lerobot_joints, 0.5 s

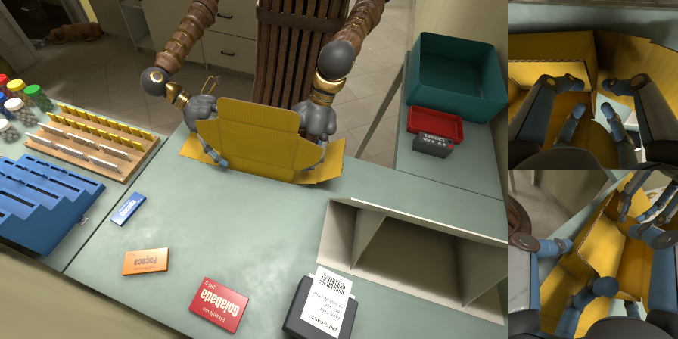R joints 3 4 6 70 55 -88 -16, 537 -75 843, 0 83 -56, 100 -3 -3, 146, tips 0 -60 175, 90 0 179, 0 106 178, 26 0 113. L joints -20 -6 8 99 4 -73 -36, 577 132 862, 32 -12 -94, -62 72 -31, 50, tips 0 35 179, 35 0 178, 0 -35 179, -35 0 178. Torso joints 621. Base. Camera 1060 137 1463, -55 -16 -82, -28 96 1
{"right_j1.pos": 2.7, "right_j2.pos": 4.0, "right_j3.pos": 6.5, "right_j4.pos": 70.2, "right_j5.pos": 54.7, "right_j6.pos": -88.1, "right_j7.pos": -15.7, "right_grip.pos": 74, "right_thumb_x.pos": 0.0, "right_thumb_y.pos": -59.6, "right_thumb_z.pos": 175.3, "right_index_x.pos": 89.5, "right_index_y.pos": -0.1, "right_index_z.pos": 179.3, "right_middle_x.pos": -0.1, "right_middle_y.pos": 105.5, "right_middle_z.pos": 178.4, "right_ring_x.pos": 25.6, "right_ring_y.pos": 0.1, "right_ring_z.pos": 113.1, "left_j1.pos": -19.8, "left_j2.pos": -6.0, "left_j3.pos": 8.2, "left_j4.pos": 98.8, "left_j5.pos": 3.9, "left_j6.pos": -72.8, "left_j7.pos": -36.3, "left_grip.pos": 26, "left_thumb_x.pos": 0.0, "left_thumb_y.pos": 35.0, "left_thumb_z.pos": 178.8, "left_index_x.pos": 34.8, "left_index_y.pos": 0.0, "left_index_z.pos": 178.4, "left_middle_x.pos": 0.3, "left_middle_y.pos": -34.8, "left_middle_z.pos": 178.9, "left_ring_x.pos": -34.8, "left_ring_y.pos": -0.1, "left_ring_z.pos": 178.4, "t1.pos": 620.5, "forward.pos": 0.0, "left.pos": 0.0, "turn_left.pos": 0.0}

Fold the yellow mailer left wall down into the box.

{"right_j1.pos": 2.6, "right_j2.pos": 4.1, "right_j3.pos": 6.5, "right_j4.pos": 70.1, "right_j5.pos": 54.7, "right_j6.pos": -88.2, "right_j7.pos": -15.7, "right_grip.pos": 67, "right_thumb_x.pos": 0.0, "right_thumb_y.pos": -51.9, "right_thumb_z.pos": 173.7, "right_index_x.pos": 89.2, "right_index_y.pos": -0.1, "right_index_z.pos": 179.3, "right_middle_x.pos": 0.1, "right_middle_y.pos": 92.6, "right_middle_z.pos": 181.7, "right_ring_x.pos": 25.5, "right_ring_y.pos": 0.2, "right_ring_z.pos": 113.0, "left_j1.pos": -17.5, "left_j2.pos": -7.2, "left_j3.pos": 10.6, "left_j4.pos": 109.3, "left_j5.pos": 8.4, "left_j6.pos": -84.8, "left_j7.pos": -39.7, "left_grip.pos": 25, "left_thumb_x.pos": 0.0, "left_thumb_y.pos": 35.1, "left_thumb_z.pos": 178.8, "left_index_x.pos": 35.0, "left_index_y.pos": -0.2, "left_index_z.pos": 178.4, "left_middle_x.pos": 0.4, "left_middle_y.pos": -34.9, "left_middle_z.pos": 178.9, "left_ring_x.pos": -34.9, "left_ring_y.pos": -0.2, "left_ring_z.pos": 178.3, "t1.pos": 620.5, "forward.pos": 0.0, "left.pos": 0.0, "turn_left.pos": 0.0}
